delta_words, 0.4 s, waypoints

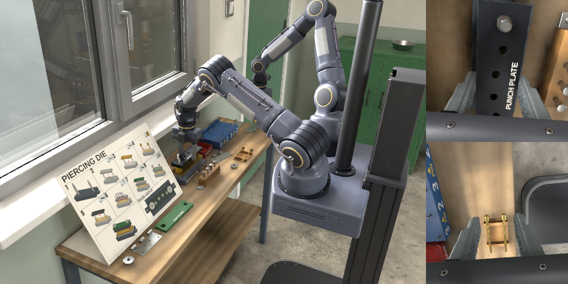R 202 690 1596, 0 100 0, 89 0 -46, 40. L -95 777 1369, 0 100 0, 89 0 -46, 48. Base. Camera 862, 0 46 89, 100 -1 0

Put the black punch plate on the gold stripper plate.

R right 0 tipaway 0 L up 1 near 1 tipaway 0 open 16 B500500500
